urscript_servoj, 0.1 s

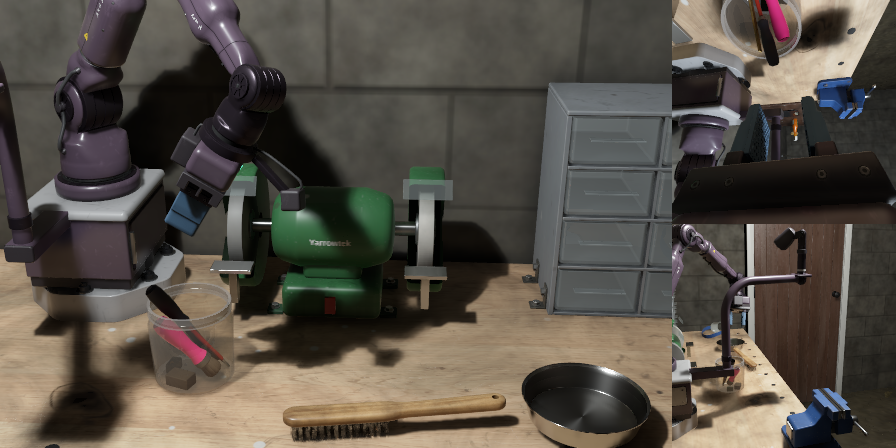R joints 36 31 -11 96 -13 81 -40, 220 -283 251, -51 9 -85, -4 -100 -9, 36. Camera 479 -1205 617, -8 92 -38, 100 8 -1
servoj([0.6232, 0.5350, -0.1860, 1.6691, -0.2186, 1.4052, -0.7063])
rq_move(156)

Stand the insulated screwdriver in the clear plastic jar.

halt
